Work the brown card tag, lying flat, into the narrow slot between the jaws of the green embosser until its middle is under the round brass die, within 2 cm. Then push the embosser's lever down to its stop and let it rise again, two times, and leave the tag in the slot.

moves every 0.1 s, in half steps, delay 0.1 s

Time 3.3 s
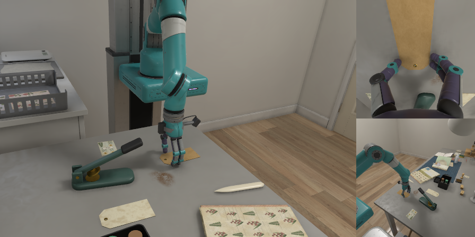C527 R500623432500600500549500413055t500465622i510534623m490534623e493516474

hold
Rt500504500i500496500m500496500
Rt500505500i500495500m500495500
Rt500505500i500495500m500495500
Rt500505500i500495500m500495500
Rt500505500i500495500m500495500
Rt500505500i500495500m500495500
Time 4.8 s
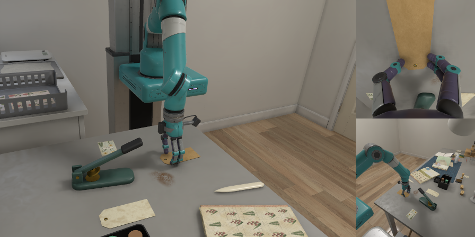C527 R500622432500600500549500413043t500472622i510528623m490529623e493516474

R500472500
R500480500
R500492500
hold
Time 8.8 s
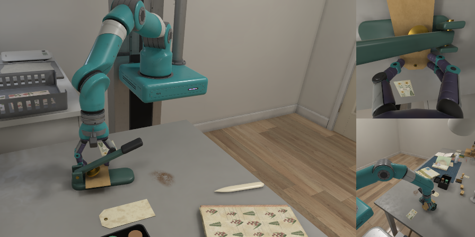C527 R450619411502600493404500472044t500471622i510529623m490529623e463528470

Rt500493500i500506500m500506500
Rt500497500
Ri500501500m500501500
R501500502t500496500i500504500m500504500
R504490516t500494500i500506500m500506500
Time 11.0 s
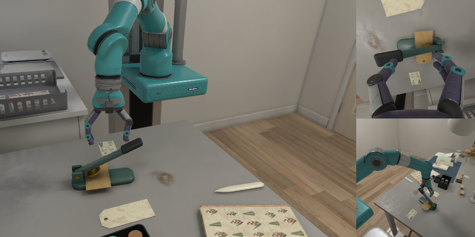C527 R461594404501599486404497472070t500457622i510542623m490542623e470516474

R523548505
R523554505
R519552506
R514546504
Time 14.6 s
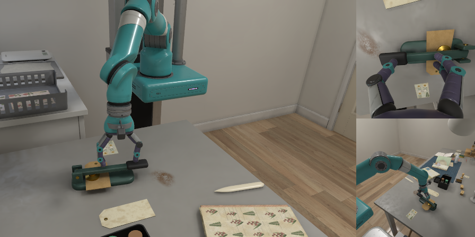C527 R467611406502599486404498472071t500457622i510542623m490542623e473522470

R499492498
R496474497
R491454496
R484438495
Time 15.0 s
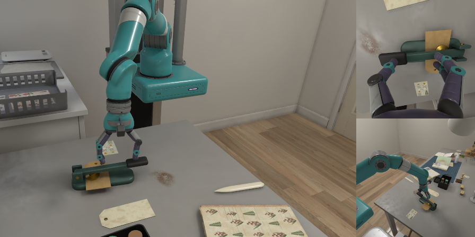C527 R466608406501599486404497472070t500457623i510542623m490542623e473521471

R476422497
R471410505t500496500i500505500m500505500
R480410538t500486499i500513500m500513500
R494420572t500482500i500517501m500517501
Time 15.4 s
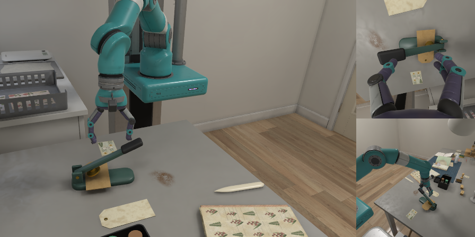C527 R461592406501599485404497472075t500455623i510544624m490544624e471514475

R505440579i500514500m500514500
R506462565t500493500i500509499m500509499
R504484537t500496499
hold
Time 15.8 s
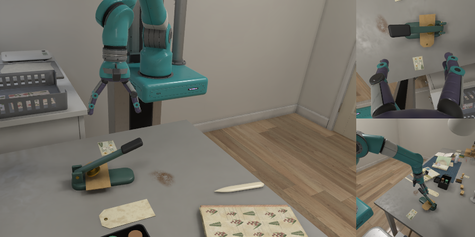C527 R462581420500599485404496472106t500438623i510561624m490561624e472499487

hold
hold
hold
hold
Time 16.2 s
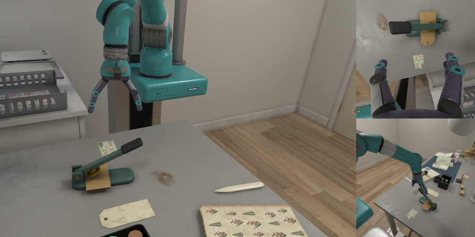C527 R462580421501599486404497472106t500436622i510562623m490562623e472498489

hold
hold
hold
hold
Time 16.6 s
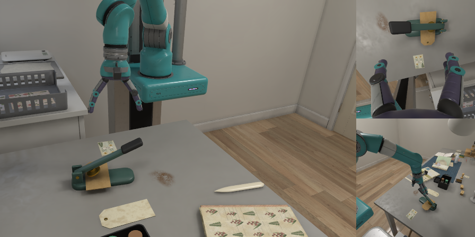C527 R462581421501599486404497472106t500436622i510562623m490562623e472498489

hold
hold
hold
hold
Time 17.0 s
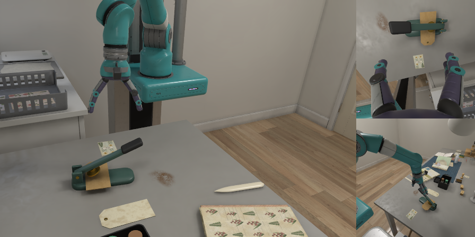C527 R462581421501599486404497472106t500436622i510562623m490562623e472498489

done
